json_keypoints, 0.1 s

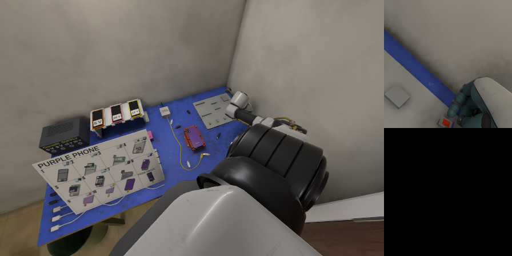R 239 -712 14, 9 2 -100, -23 -97 -4, 7, tips 18 31 106, 18 63 108, 6 44 74, -10 40 66, -22 39 59. Base. Head -47 55. Camera 39 -59 736, 39 -41 -82, -73 -68 0
{"arm": {"points": [227.7, -714.0, 133.5, 242.0, -698.8, 14.6, 235.8, -725.0, 13.5], "thumb": [17.6, 31.2, 106.1], "index": [17.7, 62.5, 108.0], "middle": [6.1, 43.7, 74.1], "ring": [-9.9, 39.9, 66.2], "little": [-21.5, 39.2, 59.5]}, "base": [0.0, 0.0, 0.000], "head": [-0.817, 0.961]}

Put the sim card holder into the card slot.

{"arm": {"points": [228.2, -713.7, 130.8, 242.5, -698.8, 11.8, 236.4, -724.9, 10.8], "thumb": [17.5, 31.8, 105.7], "index": [17.4, 62.6, 107.4], "middle": [6.1, 43.9, 74.0], "ring": [-10.0, 40.4, 66.0], "little": [-21.1, 38.6, 59.1]}, "base": [0.1, 0.0, 0.000]}
